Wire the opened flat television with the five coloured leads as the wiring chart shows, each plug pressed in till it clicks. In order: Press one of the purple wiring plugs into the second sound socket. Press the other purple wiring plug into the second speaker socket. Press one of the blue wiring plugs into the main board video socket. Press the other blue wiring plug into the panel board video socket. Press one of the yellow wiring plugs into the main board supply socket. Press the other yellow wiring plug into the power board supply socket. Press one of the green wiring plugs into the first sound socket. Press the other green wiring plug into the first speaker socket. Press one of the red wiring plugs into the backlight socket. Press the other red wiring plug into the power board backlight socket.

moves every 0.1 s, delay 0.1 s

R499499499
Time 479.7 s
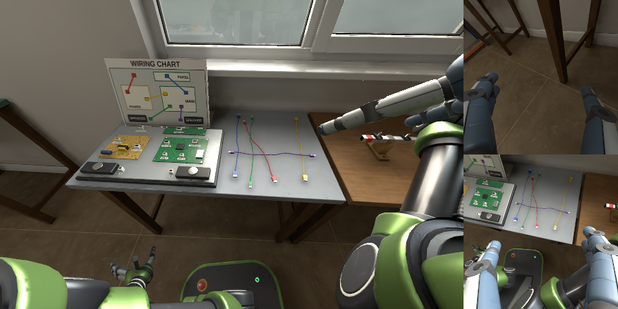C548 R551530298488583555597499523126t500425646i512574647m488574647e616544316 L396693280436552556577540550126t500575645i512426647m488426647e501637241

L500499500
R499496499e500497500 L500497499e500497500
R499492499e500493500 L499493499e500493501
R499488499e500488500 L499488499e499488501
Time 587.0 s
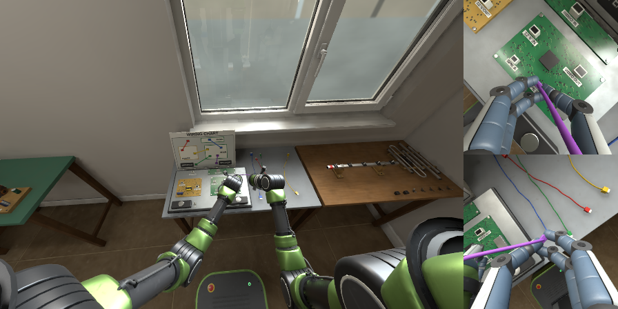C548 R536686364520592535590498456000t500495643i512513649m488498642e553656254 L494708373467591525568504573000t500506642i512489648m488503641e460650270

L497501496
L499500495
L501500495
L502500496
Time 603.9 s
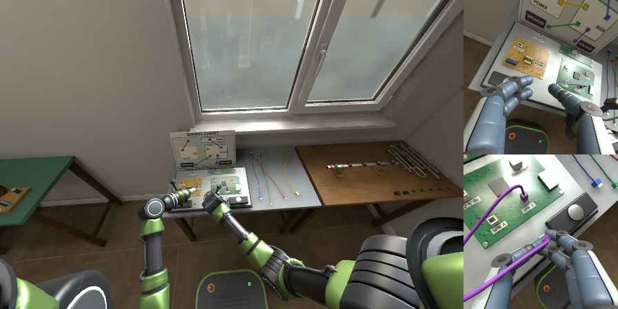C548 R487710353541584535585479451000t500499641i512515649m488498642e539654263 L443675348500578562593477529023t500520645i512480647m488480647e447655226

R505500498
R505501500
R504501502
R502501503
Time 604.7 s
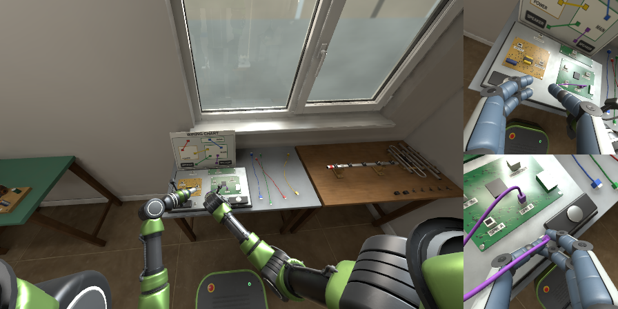C548 R488710354541584535585479451000t500499641i512515649m488498642e540654263 L443675348500578562593477529023t500520645i512480647m488480647e447656227

R497502497
R499502495
R501502495
R503502496
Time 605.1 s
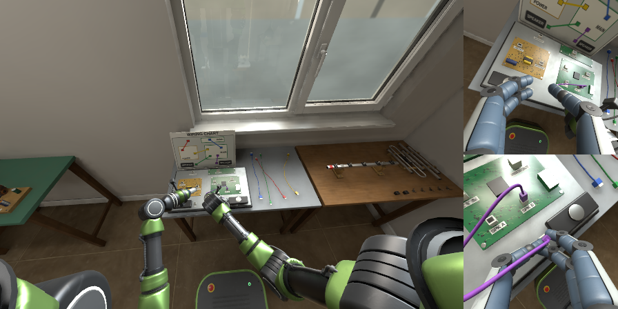C548 R487710353541584535585479451000t500499640i512515649m488498642e539654263 L443675348500578562593477529023t500520645i512480647m488480647e447655227

R503502497
R503503499
hold
R502503500
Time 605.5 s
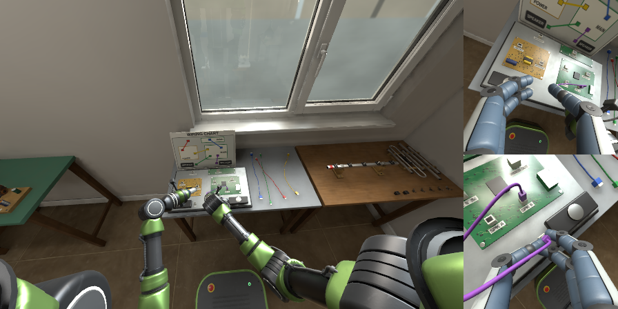C548 R487710353541584536585480451000t500499640i512515649m488498642e540654263 L443675348500578562593477529023t500520645i512480647m488480647e447655227

hold
R501503499
hold
hold
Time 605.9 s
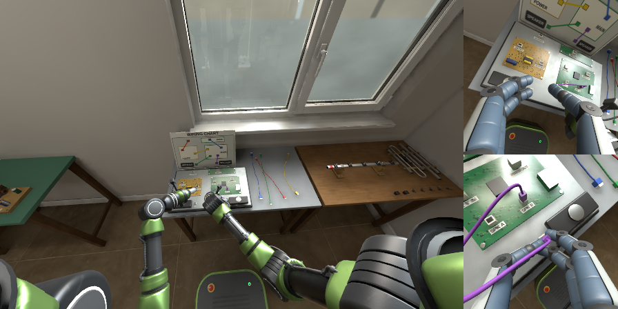C548 R487711353541584536585480451000t500499640i512515649m488498642e540654263 L443675348500578562593477529023t500520645i512480647m488480647e447656227

R502504498
R502506498
R502507499
R502508499
R502509498
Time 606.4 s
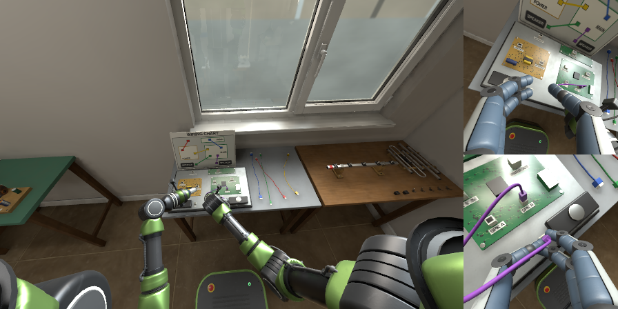C548 R487711354541584536585480451000t500500640i512515649m488498642e539654263 L443675348500578562593477529023t500520645i512480647m488480647e447656227

R502510498
R502511498
R502512497t500519489
R503511497
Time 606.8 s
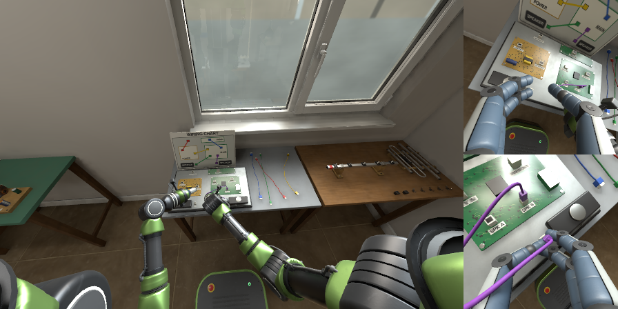C548 R487712354541584536585480451000t500502639i512516649m488498642e539654264 L443675348500578562593477529023t500520645i512480647m488480647e447656227

hold
hold
R504510496499495500500
R504510496499490500500
hold
